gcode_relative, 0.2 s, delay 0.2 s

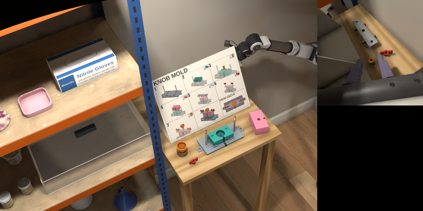R 769 -77 76, 68 33 -65, 42 -91 -2, 38. Base. Camera 405 1450 1611, 28 -61 -75, -94 -32 -9

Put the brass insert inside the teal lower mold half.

G91 G1 X8.3 Y3.9 Z-15.4
